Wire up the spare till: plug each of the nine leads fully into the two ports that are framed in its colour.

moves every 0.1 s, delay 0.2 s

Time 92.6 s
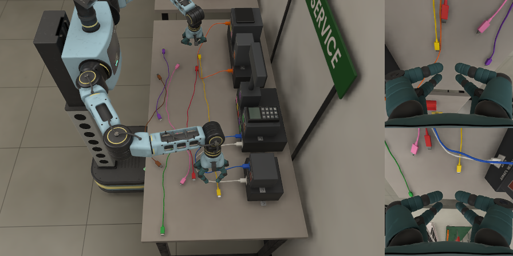C558 R519775367502597474600500508018t519483609i519517609m481521631r481479631e441720373 L501787561496597526401500486017t519517609i519484609m481479631r481521631e451724602

R522514502 L521500502
R521512503 L519500502
R516510502 L515499502
L508499501
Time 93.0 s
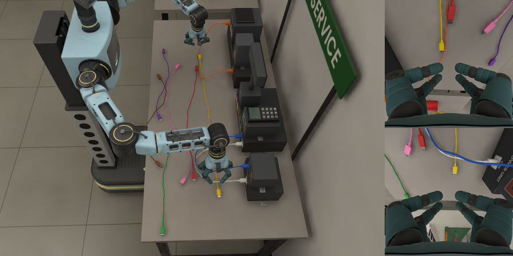C558 R525779368502597474600500508018t519483609i519517609m481521631r481479631e448722377 L507788561496597526401500486017t519517609i519484609m481479631r481521631e454724599

R502501501
hold
hold
hold
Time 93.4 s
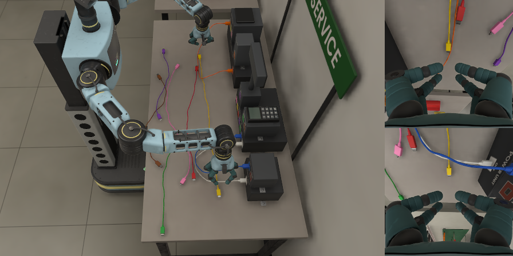C558 R528781368502597474600500508018t519483609i519517609m481521631r481479631e450722379 L510787561496597526401500486017t519517609i519484609m481479631r481521631e455724598

R499507501 L500508497500501500500
R499516502 L500518494
R499530503 L501534490499503500500
R499540504 L501546489499503500500
